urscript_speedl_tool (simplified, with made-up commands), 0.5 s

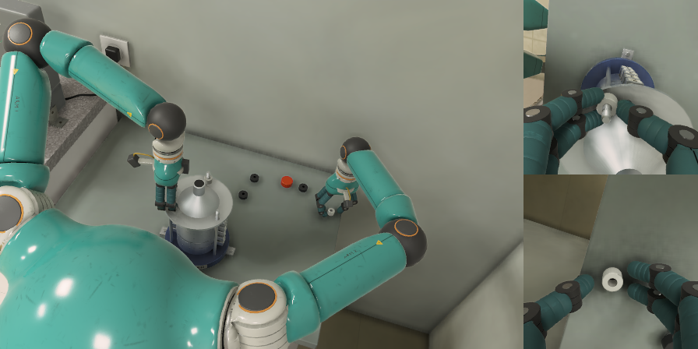R 323 980 771, 0 100 0, -99 0 -12, 30, tips 0 -24 146, 12 23 147, -12 23 147. L -110 809 631, 0 100 0, 9 0 100, 8, tips 0 12 145, 12 -14 146, -12 -12 146. Base. Camera 999, 9 74 67, 99 -12 0

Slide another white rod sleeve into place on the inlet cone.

right: speedl(in_tool([0.000, -0.001, 0.001, 0.00, 0.00, 0.00]), a=5)
right: rq_move(213)
right: set_thumb([0.000, 0.010, 0.000])
right: set_index([0.000, -0.010, 0.000])
right: set_middle([0.000, -0.012, -0.002])
left: speedl(in_tool([0.000, 0.000, 0.003, 0.00, 0.00, 0.00]), a=5)
left: rq_move(255)
left: set_thumb([0.000, 0.012, 0.005])
left: set_index([0.000, -0.008, 0.003])
left: set_middle([0.000, -0.007, 0.004])
set_base([0.000, 0.000, 0.000])
